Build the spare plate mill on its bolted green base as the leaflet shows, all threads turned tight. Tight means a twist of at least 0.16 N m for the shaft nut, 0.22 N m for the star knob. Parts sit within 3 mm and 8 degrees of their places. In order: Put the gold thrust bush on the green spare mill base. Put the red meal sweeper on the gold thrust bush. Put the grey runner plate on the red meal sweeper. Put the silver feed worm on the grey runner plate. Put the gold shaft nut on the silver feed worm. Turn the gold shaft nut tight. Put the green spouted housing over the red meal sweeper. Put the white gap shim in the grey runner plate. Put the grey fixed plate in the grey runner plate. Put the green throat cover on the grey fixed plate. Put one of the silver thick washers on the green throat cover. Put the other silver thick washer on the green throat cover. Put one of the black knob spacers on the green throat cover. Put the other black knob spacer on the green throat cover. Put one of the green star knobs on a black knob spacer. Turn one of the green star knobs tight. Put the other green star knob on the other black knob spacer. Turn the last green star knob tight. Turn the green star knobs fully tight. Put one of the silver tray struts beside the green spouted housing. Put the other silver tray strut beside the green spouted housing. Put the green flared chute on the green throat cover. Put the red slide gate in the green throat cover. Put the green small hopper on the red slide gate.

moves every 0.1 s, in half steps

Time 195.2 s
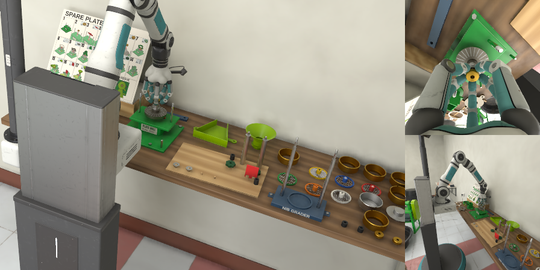C532 R487748695500600499444500417025t500479646i521493646m512517647r488517647l481494647e461618622

Rt500504500i496501500m497496500r503496500l505502500
R503498497500498500500t500499500i496501500m500499500r501499500l501500500
R501498498500516500500t500502499i498501499m498497498r502497498l504501498
R501500498500556500500t500507496i492503495m494491494r507491494l511504494
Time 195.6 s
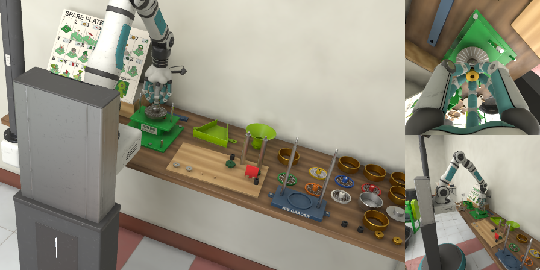C532 R487748695500600500439500421024t500479647i519494647m511516647r488516647l481494647e461618622

R501500498500592500500t500512495i486505492m490486491r510486491l517505491
R501500498500604500500t500510495i488504493m491488492r508488492l515504492
R503500497500606500500t500511495i486505492m489487491r509486491l517504491
R503498497498606499500t500512494i484505491m488485490r510485490l518505490
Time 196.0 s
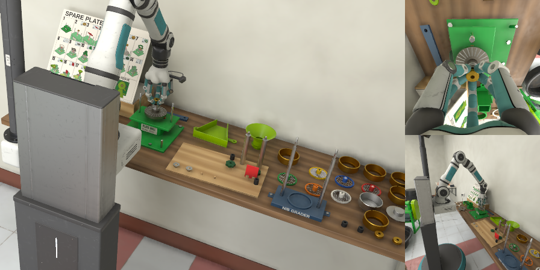C532 R487748695500600500401500484021t500481646i518494646m511515647r489515646l483495647e461618622

R503498497498606499500m487485489l518505489
R501500496500606500500
R501498496500606500500
R501498496500606500500
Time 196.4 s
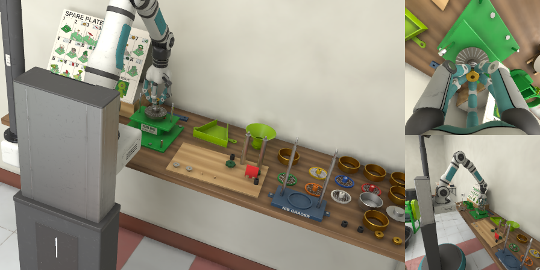C532 R487748695500600499419500558021t500481646i518494646m511515647r489515646l483495646e461619622

R501500496498606499500
R501498496498608499500
R500498497500608500500
R500498497500606500500
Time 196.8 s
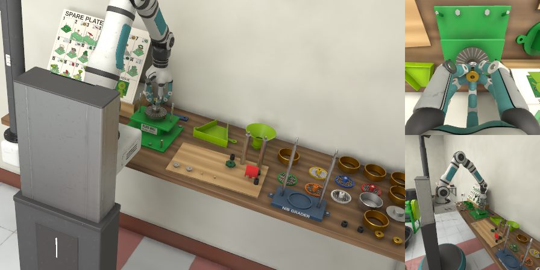C532 R487748695500600499484501599021t500481646i518494646m511515646r489515646l483495646e461619623

R501498496500606500500
R501500496500606500500
R500498497500606500500
R500498497500606500500
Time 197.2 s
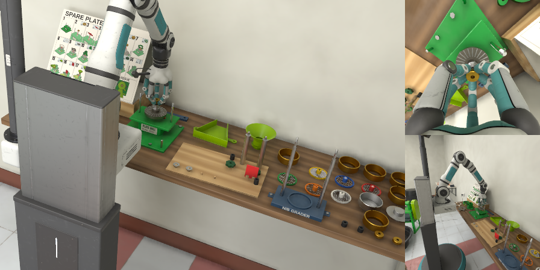C532 R487748695499600499558501582021t500481646i518494646m511515646r489515646l483495646e461619622

R500500497500606500500
R500498497500606500500
R501498498498606499500
R501498498498606499500
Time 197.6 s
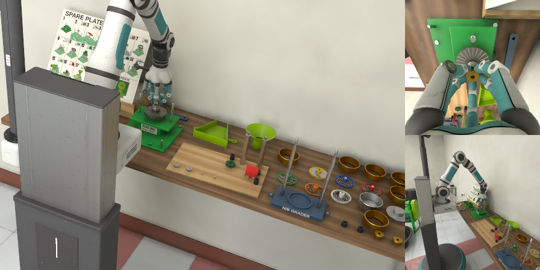C532 R487748695500600499598500518021t500481646i518494646m511515646r489515646l483494646e461619623

R500498497500606500500
R500498497501606498500
R501498498501606498500
R501498498500606500500
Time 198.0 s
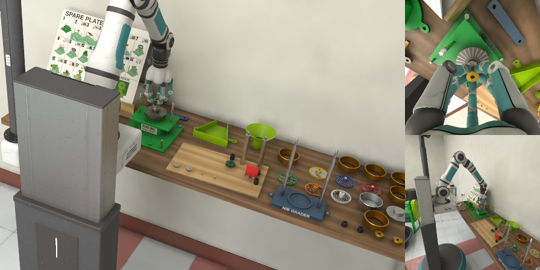C532 R487748695500600500583500444021t500481646i518494646m511515646r489515646l483494646e461619622

R501498498500608500500
R501500498500608500500
R501498498501606498500
R501498498501606498500
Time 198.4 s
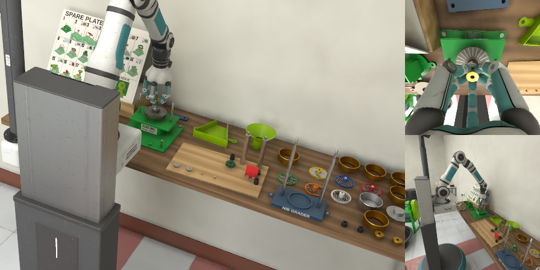C532 R487748695500600500519500402021t500481646i518494646m511515646r489515646l483494646e461619622

R501500498500586500500t500512493i484504491m487486489l517505490
R503498497500546500500
hold
hold
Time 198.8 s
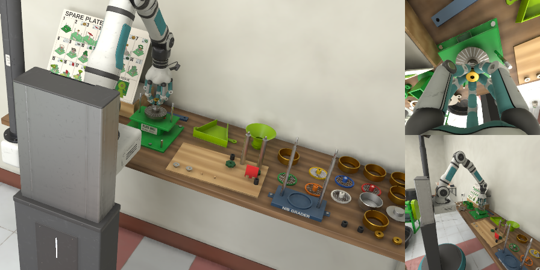C532 R487748695500600500489500401021t500481646i518494646m510515646r489515646l483494647e461619622

Rt500510495i487503493m490488492r509488492l514505492
R501496498500492500500t500504498i495501497m496495497r504495497l506502497
R501498498500456500500t500499500i501500500m500501500r500501500l499500500
R501498498500418500500
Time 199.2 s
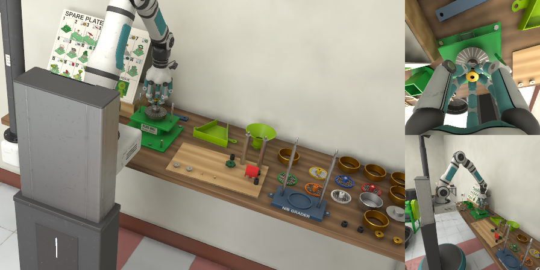C532 R487748695500600500510500401024t500480646i519495646m511516647r488516647l481494647e461619622

R500500497502398501500t500499500m501500500r500501500
R500500497502394501500t500499500i501499500m501500500l500500499
R503498497500394500500t500497500i502499500m502501500r499502500l498500500
R503498497500394500500i503498499m502502499r498502499l497499499
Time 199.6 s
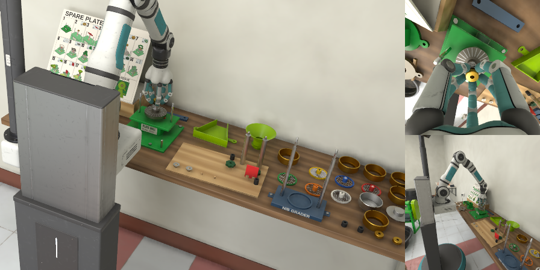C532 R487748695500600500577500436027t500478646i521494646m512517647r488517647l479493647e461618622

R500498497499394502500i502499500l497499500
R500500497499394502500m502502500r498502500l497499500
R501498498502394501500t500499500
R501498498502394501500l499500500
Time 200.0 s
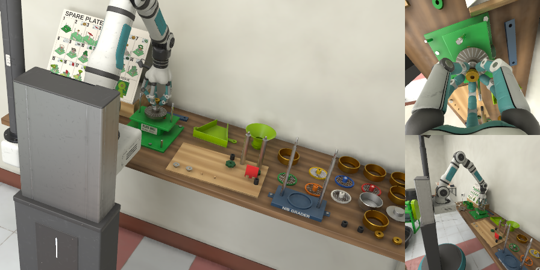C532 R487748695499600500600501508032t500476646i522493646m514519646r486519646l477492647e461619623

R500498497500394500500i501500500
R500498497500394500500
R501498498502394501500
R503498497502394501500
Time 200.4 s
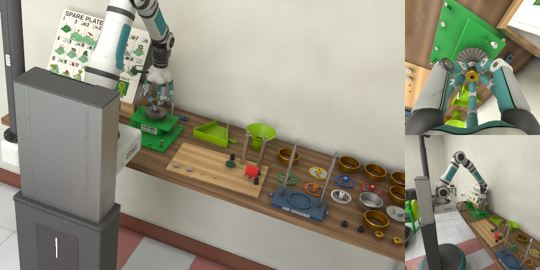C532 R487748695499600500565501576032t500476646i523493646m514519647r485519647l477492647e461619623

R501500496500394500500
R500498497500394500500
R501498498500394500500
R501498498500394500500
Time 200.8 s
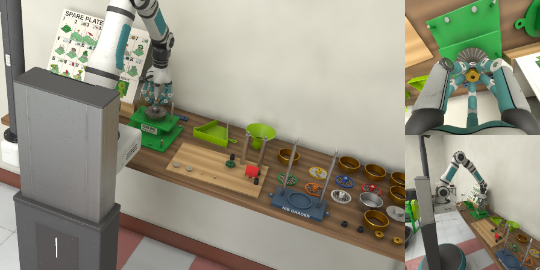C532 R487748695500600499493501600032t500476646i523493646m514519647r485520647l477492647e461619623

R501498498500394500500
R500498497500394500500
R500498497500394500500
R500498497500394500500
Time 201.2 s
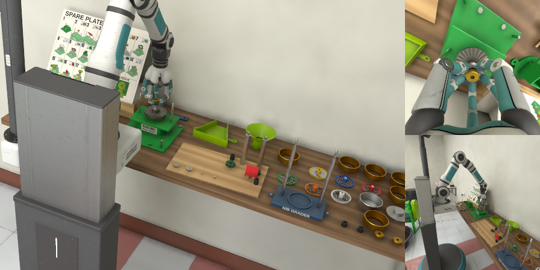C532 R487748695500600499425501566032t500476646i523493646m514519647r485520647l477492647e461619623

R501498498499394502500
R501500498499394502500
R503500497502394501500
R501498496502394501500
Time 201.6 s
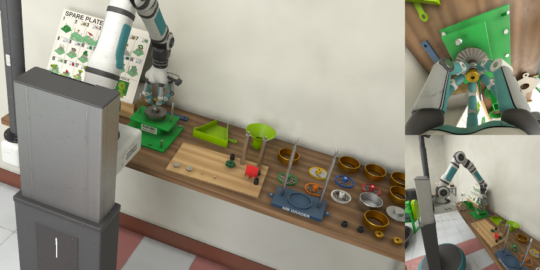C532 R487749695500600499400500494032t500476646i523493646m514519647r485520647l477492647e461619623

R500496497502394501500
R501498498500394500500t500502500i498500500m498497500r502498500l503501500
R501498498500394500500t500504500i496501500m497496500r503496500l505502500
R500498497500404500500t500504500m497496500
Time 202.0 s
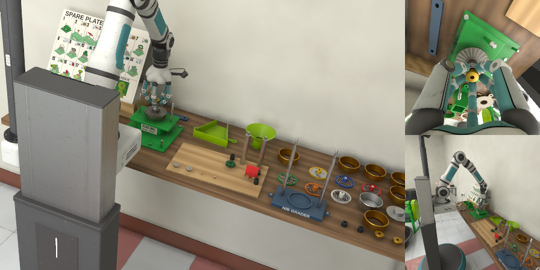C532 R487748695500600499433500426027t500479646i521493646m512517647r487517647l479493647e461619623

R500498497502440501500t500504500i496501500m497496500r503496500l505502500
Rt500504501i496501501m500499500r503496500l505502500
Rt500499500r501500500l501500500
R501498498500510500500t500503498i497501498m497495497r503496497l505502497
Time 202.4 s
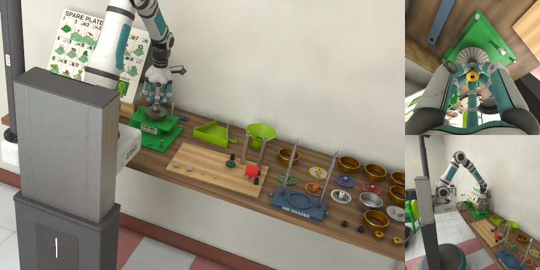C532 R487748695500600500446500416025t500479647i519494648m512517647r488516648l481494648e461618622

R503500497500548500500t500508495i490503493m492488493r508490493l512504493
R503500497500586500500t500513493i484505489m488484489r511485489l518506489
R501498498500604500500t500513493i484506490m487484489r511484489l519505489
R501498498498606499500l519504489
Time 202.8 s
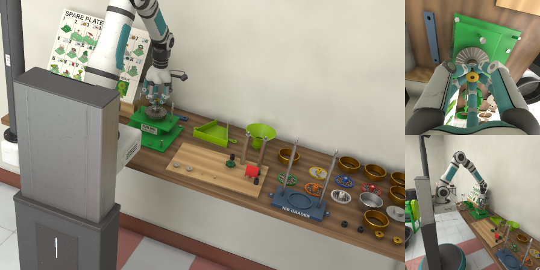C532 R487749695500600500407500462021t500481646i517494645m511515646r489515646l482496646e461619623

R501498498498606499500t500512494
R501498498501606498500i485507491m487486489r510485490
R503498497501606498500l519503490
R503498497500606500500
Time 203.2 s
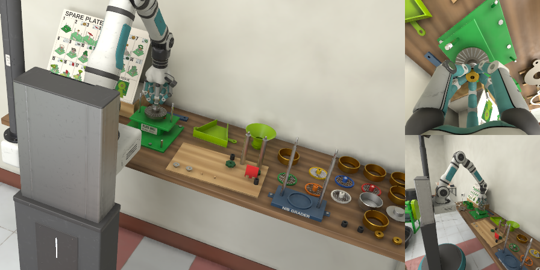C532 R487749695500600500407500538021t500481646i517494645m511515646r489515646l482495646e461619623

R501498498500606500500
R501498498500606500500
R503498497500606500500
R503498497500608500500
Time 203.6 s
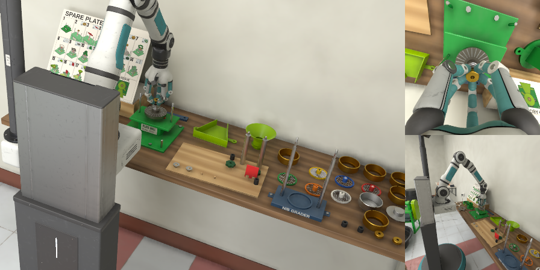C532 R487749695500600499461500592021t500481646i518494645m511515646r489515646l483495646e461619623

R503498497500608500500
R501498496500606500500m486486490
R501498496500606500500
R503498497500606500500
